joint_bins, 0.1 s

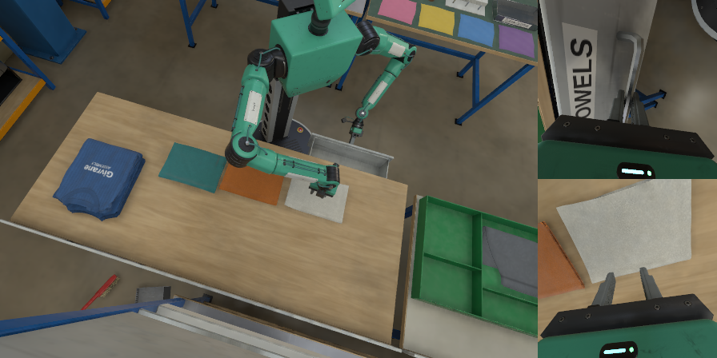R joints 95 35 -112 100 90 -70 -71, 583 -162 936, 0 0 -100, 71 70 0, 43. L joints -4 64 -64 110 -57 -17 6, 334 262 679, 60 -49 -63, -49 41 -77, 12. Torso joints 691. Base. Camera 832 -616 2123, -31 21 -93, 40 91 8

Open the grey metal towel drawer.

128 128 128 128 128 128 128 99 119 130 135 128 114 129 140 1 128 128 128 128
